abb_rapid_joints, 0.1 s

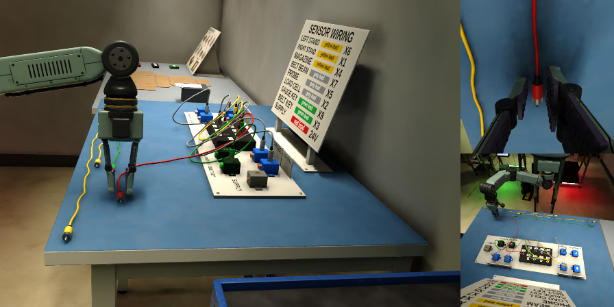R joints 78 106 -82 77 -86 101 -93, 688 -394 29, 1 -17 -99, 100 5 0, 20. Torso joints 519. Base. Camera 715 -1257 397, 21 92 -32, 98 -19 9
MoveAbsJ [77.6,106.1,-81.8,76.7,-85.8,101.1,-93.2], vmax, fine, tool0;
g_MoveTo 19.8;
Set_torso [518.6];
Set_base [0.0,0.0,0.0];

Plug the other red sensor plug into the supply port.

MoveAbsJ [77.9,105.6,-82.1,77.3,-86.1,100.5,-92.9], vmax, fine, tool0;
Set_base [0.2,-0.2,0.0];
